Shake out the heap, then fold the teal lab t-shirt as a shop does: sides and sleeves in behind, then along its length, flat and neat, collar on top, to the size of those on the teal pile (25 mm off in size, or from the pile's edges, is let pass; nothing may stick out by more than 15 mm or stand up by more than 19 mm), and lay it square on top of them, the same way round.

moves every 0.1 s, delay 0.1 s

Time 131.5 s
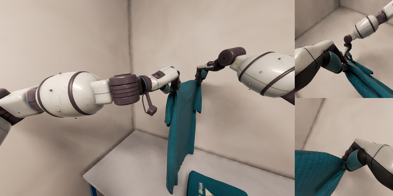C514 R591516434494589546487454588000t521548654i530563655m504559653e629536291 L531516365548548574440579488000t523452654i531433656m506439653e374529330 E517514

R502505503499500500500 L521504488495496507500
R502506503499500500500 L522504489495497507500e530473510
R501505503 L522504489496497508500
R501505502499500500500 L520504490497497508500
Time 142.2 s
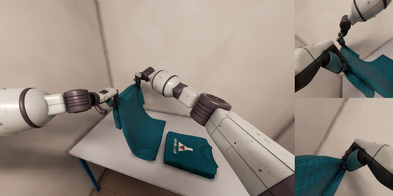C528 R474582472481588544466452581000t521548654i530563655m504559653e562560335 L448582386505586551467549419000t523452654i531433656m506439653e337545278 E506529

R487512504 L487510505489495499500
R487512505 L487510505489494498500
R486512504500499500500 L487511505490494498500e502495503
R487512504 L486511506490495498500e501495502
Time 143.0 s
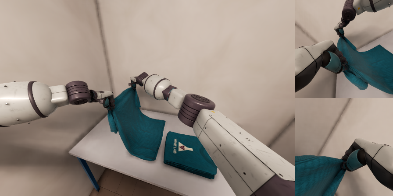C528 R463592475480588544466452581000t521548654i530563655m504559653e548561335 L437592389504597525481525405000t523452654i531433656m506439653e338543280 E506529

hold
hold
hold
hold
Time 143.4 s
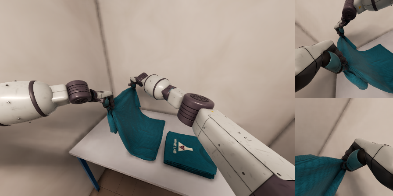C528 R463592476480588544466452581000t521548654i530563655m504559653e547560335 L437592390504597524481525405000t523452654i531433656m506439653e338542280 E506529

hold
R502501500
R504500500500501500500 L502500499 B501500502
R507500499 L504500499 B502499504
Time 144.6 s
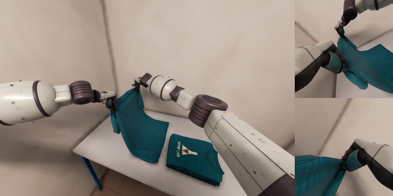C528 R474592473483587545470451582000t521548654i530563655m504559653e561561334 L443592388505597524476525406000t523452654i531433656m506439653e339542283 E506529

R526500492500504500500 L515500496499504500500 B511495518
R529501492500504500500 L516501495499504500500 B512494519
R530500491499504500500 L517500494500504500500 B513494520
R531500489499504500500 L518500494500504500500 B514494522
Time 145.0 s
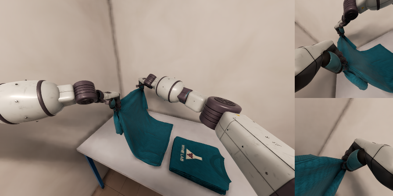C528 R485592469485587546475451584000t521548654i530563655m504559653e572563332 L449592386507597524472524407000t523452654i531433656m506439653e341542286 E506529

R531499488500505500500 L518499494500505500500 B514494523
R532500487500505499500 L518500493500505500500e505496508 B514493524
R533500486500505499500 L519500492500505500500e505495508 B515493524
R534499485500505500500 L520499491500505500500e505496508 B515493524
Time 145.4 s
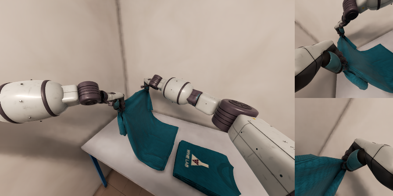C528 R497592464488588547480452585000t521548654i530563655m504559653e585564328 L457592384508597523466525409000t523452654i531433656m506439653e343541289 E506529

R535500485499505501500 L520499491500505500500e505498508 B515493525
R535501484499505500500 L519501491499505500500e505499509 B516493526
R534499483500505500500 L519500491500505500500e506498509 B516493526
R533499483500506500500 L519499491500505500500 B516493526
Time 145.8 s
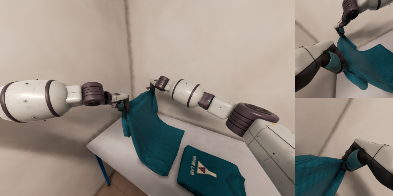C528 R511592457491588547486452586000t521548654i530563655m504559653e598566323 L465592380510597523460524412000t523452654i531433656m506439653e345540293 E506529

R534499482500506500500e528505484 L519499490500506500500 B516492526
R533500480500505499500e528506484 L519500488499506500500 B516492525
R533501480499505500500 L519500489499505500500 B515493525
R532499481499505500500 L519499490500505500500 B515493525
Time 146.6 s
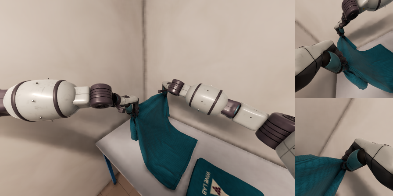C528 R536592442498588548498452588000t521548654i530563655m504559653e620569310 L480592372513597521448525419000t523452654i531433656m506439653e350539300 E506529

R525500481499505500500 L513500490499504500500e505496506 B512494521
R523498482500504500500 L512499490499504500500e505497506 B512494519
R522498483500504500500 L512499490500503500500e503498505 B511495518
R520500484500504500500 L511500491500503500500e504499505 B511495517
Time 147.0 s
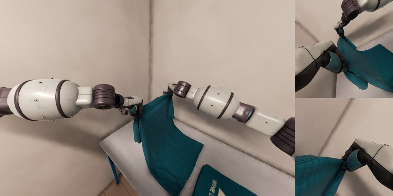C528 R546592435501587548503452587000t521548654i530563655m504559653e628569304 L485592368514597520443525422000t523452654i531433656m506439653e352538302 E506529

R518499486 L510500492500503500500e505499505 B510496516
R516499487500503499500 L508500493499503500500e503499504 B509496514
R515500488499503500500 L507500493499502500500e503499504 B507496512
R513500488499503500500 L506500493500502500500e502499503 B506497511
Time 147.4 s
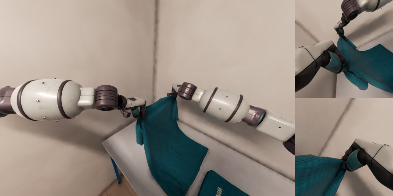C528 R552592429503588548507452587000t521548654i530563655m504559653e633569299 L490592365515597519439524424000t523452654i531433656m506439653e354538304 E506529

R511499490500502500500 L506499494500502500500e502499502 B505497509
R508499492 L504499496e502499502 B505498508
R507499495500501500500 L502499497500501500500e501499501 B504498506
R506501496 L501501498e499500500 B503499504
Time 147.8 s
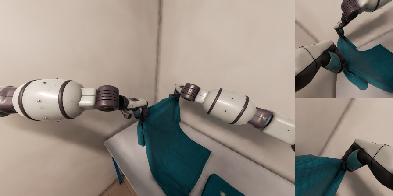C528 R556592426504588548509452587000t521548654i530563655m504559653e637569296 L492592363515597519438525426000t523452654i531433656m506439653e355538305 E506529

R503500498500501499500
hold
hold
hold
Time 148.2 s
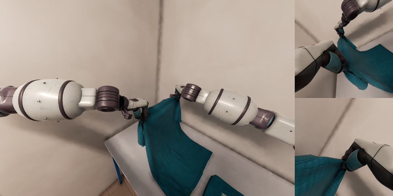C528 R557592425505588548509452587000t521548654i530563655m504559653e637569296 L492592362516597519437525426000t523452654i531433656m506439653e355538305 E506529

hold
hold
R500500500 L500500500
R500500500
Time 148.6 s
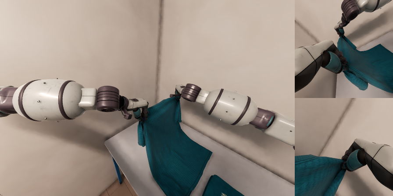C528 R557592425505588548509452587000t521548654i530563655m504559653e637569296 L492592362516597519437525426000t523452654i531433656m506439653e355538305 E506529

hold
hold
hold
hold
hold
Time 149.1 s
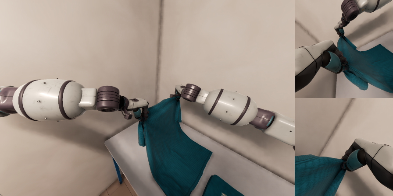C528 R557592425505588548509452587000t521548654i530563655m504559653e637569296 L492592362516597519437525426000t523452654i531433656m506439653e355538305 E506529

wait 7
R501497500 L499498500
hold
R500496500e503504503 L499498500e498504502
Re504509505 L499499500e497509504
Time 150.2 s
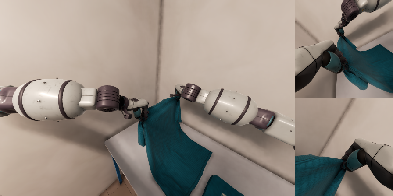C528 R557592425505588548509452587000t521548654i530563655m504559653e637569296 L492591362516597519437525426000t523452654i531433656m506439653e355537305 E506529

Re505513507 L499500500500500500500e497512506
Re506511507 Le497510505
R501494500e505512508 Le498512506
Re505515508 Le498515507
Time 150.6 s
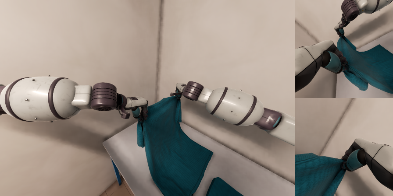C528 R556587419505588548509452587000t521548654i530563655m504559653e638568293 L492586357516597519437525426000t523452654i531433656m506439653e353536301 E506529

Re505516509 Le498516507
Re504518509 Le499517507
Re503518509 Le499517507
Re503515509 L500497501e500516506
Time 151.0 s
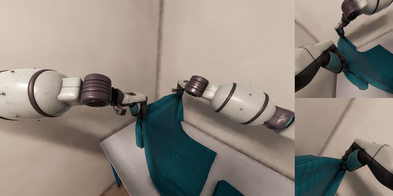C528 R556577411505588547509452587000t521548654i530563655m504559653e639565289 L491576349516597519437525426000t523452654i531433656m506439653e352533297 E506529

R501497500e502517509 Le500517506
Re501517509 L499500500e501517506
Re501516508 Le501516505
R500497500e500515508 Le501515505
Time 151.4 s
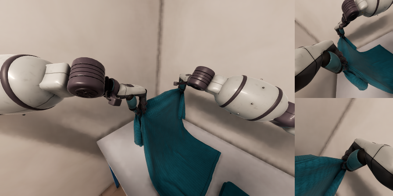C528 R555566406505588547509452587000t521548654i530563655m504559653e639561287 L490565344516597520437525426000t523452654i531433656m506439653e351529294 E506529

Re500514507 L500500500e502514505
R501498500e500513506 Le502513504
Re500512506 L500501500e502512504
Re500512506 Le502512503
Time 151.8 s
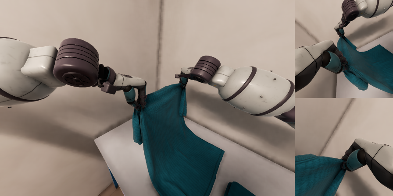C528 R555556402505588548509452587000t521548654i530563655m504559653e639557287 L490555340516597520437525426000t523452654i531433656m506439653e351526292 E506529

R500498500e499509505 Le502510503
R501499500e500507503 L499501500e501507502
Re500504501 Le501504500
hold
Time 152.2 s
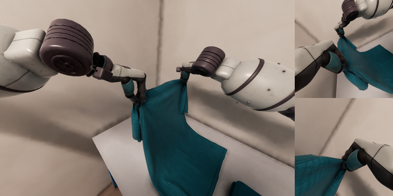C528 R555549400505588548509452587000t521548654i530563655m504559653e638554286 L490548338516597520437525426000t523452654i531433656m506439653e352523291 E506529

hold
hold
hold
hold
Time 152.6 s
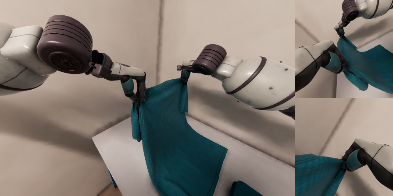C528 R555548400505588548509452587000t521548654i530563655m504559653e638554287 L490547338516597520437525426000t523452654i531433656m506439653e352522291 E506529

hold
hold
E499502
E495517
E488543
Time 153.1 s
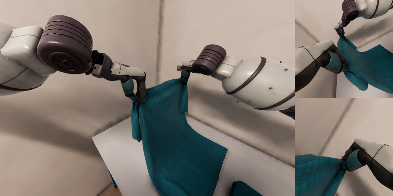C528 R555548400505588548509452587000t521548654i530563655m504559653e638554287 L490547338516597520437525426000t523452654i531433656m506439653e352522291 E506529

E480568
E478578
E482563
hold
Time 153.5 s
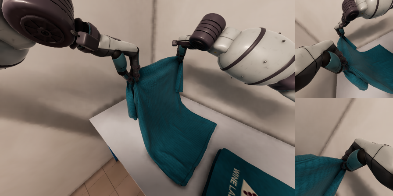C541 R544543405502588548504452588000t521548654i530563655m504559653e634550297 L483543338515597521442525422000t523452654i531433656m506439653e348518283 E502541

hold
hold
hold
hold
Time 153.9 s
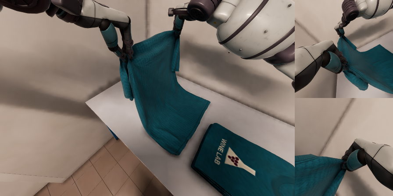C548 R537541408500588548500452588000t521548654i530563655m504559653e632547303 L479540339514597521445525420000t523452654i531433656m506439653e346515278 E500549

hold
R500501501 L499502501
R499506504499499500500 L497508505499499501500
R498513509498497500500 L493516510499498501500
R493518514498496499500 L488521514499497500500
R487521516498496499500 L484522516499497500500
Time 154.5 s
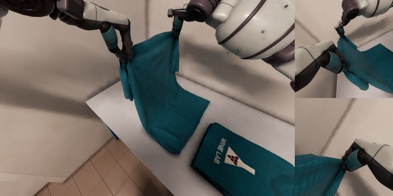C548 R536543409499588547499453588000t521548654i530563655m504559653e631548304 L478543341513597521446524420000t523452654i531433656m506439653e346517279 E500549

R483521515497496500500 L482522515499497501500
R483521515497496500500 L482523514499497501500
R485521515498496500500 L483523514
R485521515498496500500 L484523514499498500500
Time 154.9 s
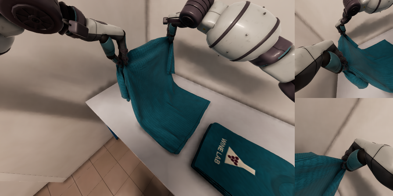C548 R530552415497590543493457590000t521548654i530563655m504559653e627551307 L471552347512597520449523417000t523452654i531433656m506439653e343522276 E500549

R485521515498496500500 L484522514498497500500e495509493
R485521514498495500500 L483522514499497501500e495508493
R485521514498496500500 L483522513499497501500e496508494
R486521514498496499500 L484523513499497501500e495508494
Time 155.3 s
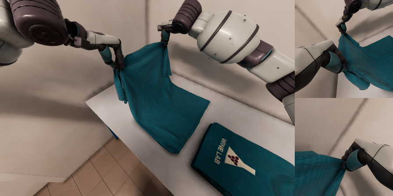C548 R524560421495592540487460591000t521548654i530563655m504559653e622554311 L465560353511598519452522415000t523452654i531433656m506439653e341526273 E500549

R485520514498496499500 L485522513
R486522514497496500500 L485523513499498501500
R486521514498496500500 L484523513499497501500
R488520513498496500500 L485522512499497500500
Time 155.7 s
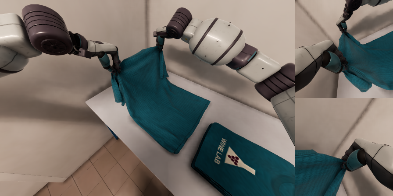C548 R517569426493593536482464591000t521548654i530563655m504559653e616557314 L458569359509598518454520414000t523452654i531433656m506439653e340530271 E500549

R492513508 L491514507
hold
L500501499
hold
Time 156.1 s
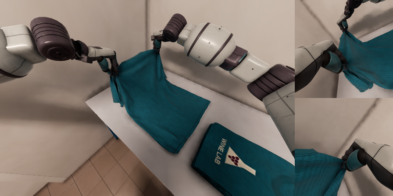C548 R514575430492594533478466591000t521548654i530563655m504559653e612558316 L455575362509598518456520412000t523452654i531433656m506439653e339532270 E500549

hold
hold
hold
hold
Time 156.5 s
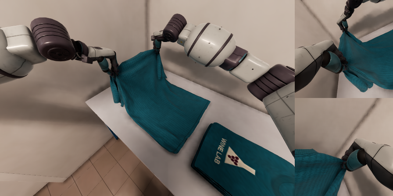C548 R514575430492594534479465591000t521548654i530563655m504559653e612558316 L454575362509598518456520412000t523452654i531433656m506439653e339532270 E500549

hold
hold
hold
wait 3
R493505498499498499500 L491507497499499501500
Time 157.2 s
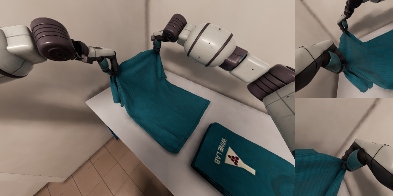C548 R514575430492594534479465591000t521548654i530563655m504559653e612558316 L454575362509598518456520412000t523452654i531433656m506439653e339532270 E500549

R484511495498497499500 L482513495498499501500
R476516493497497499500 L474518493498499501500
R473518494498497499500 L472519493498499501500
R474520497498497499500 L473522496498499501500e490504478
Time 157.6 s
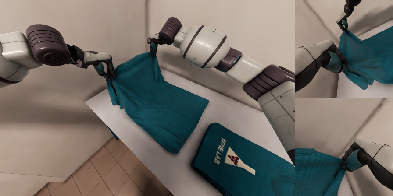C548 R507579428492595531475468591000t521549654i530563655m504559653e609559317 L447580360507598516457518412000t523452654i531433656m506439653e336534265 E500549

R477523502498497499500 L476524501498500501500
R484524510497497499500 L482525509498500501500
R488525516497497499500 L486526515497499501500
R491527521498497499500 L489528520
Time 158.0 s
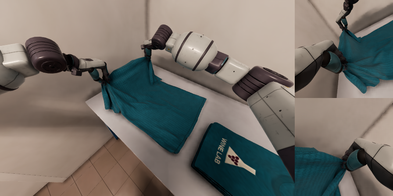C548 R498588429492596527470472591000t520549654i530563655m504559653e602562321 L439589362507599514457515411000t523452654i531433656m506439653e334536258 E500549

R492529523498497499500 L490530522498499501500
R494530525498497499500 L492532523498499501500
R495530525498497500500 L493532524498499502500e507505517
R495531524498497500500 L493533524e508506517
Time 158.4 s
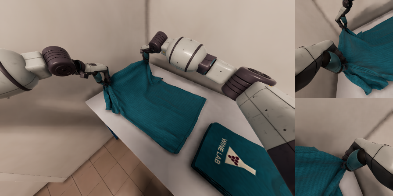C548 R494600439492597523466476591000t520549654i530563655m504559653e594565324 L435600371505599511458512410000t523452654i531433656m506439653e336539263 E500549

R495529523498497499500 L494532522499499501500e508506516
R496528520498497499500 L494531519498499501500
R496524518499497499500 L494526517498499501500
R496524514499497499500 L493526512
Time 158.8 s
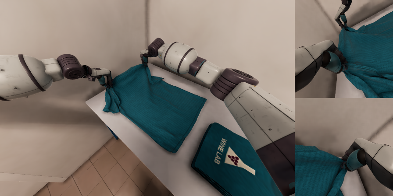C548 R492613447492598519461479590000t520549654i530563655m504559653e584568326 L433613380504600508459509409000t523452654i531433656m506439653e339542270 E500549

R494523511498497499500 L493525509499499501500
R493521508498497499500 L492524506498499502500
R493519506498497499500 L492521505
R495516505498497499500 L494518504499499501500
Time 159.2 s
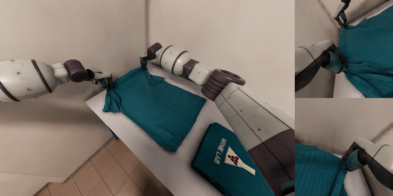C548 R489622451493598516457483589000t520549654i530563655m504559653e575569328 L430622383502600506459506409000t523452654i531433656m506439653e341545274 E500549

R497512504498497499500 L495515503498499501500
R499506502 L498509501
R501502501500499500500
hold
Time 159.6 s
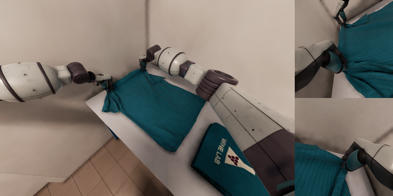C548 R488626452493599513454485588000t520549654i530563655m504559653e569570329 L429627385502600504460505409000t523452654i531433656m506439653e342547275 E500549

hold
R500500500
R500501500 L498503499
R499504500 L499506500e501499502
